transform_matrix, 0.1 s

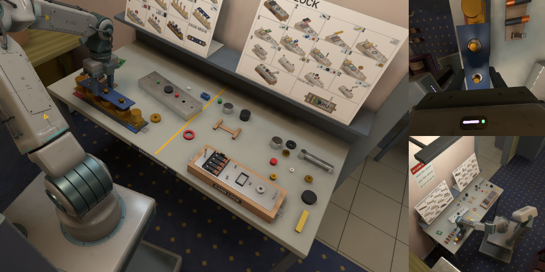R 458 223 87, -14 3 -99, 96 -23 -14, 57. Base. Camera -171 -319 745, 65 15 -75, 34 -93 11
matrix: 0.233 0.963 -0.140 0.458 0.973 -0.231 0.030 0.223 -0.003 -0.143 -0.990 0.087; gripper: 0.057
base: 0.000 0.000 0.000

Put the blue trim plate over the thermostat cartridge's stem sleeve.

matrix: 0.233 0.967 -0.106 0.457 0.973 -0.231 0.024 0.223 -0.001 -0.108 -0.994 0.086; gripper: 0.047
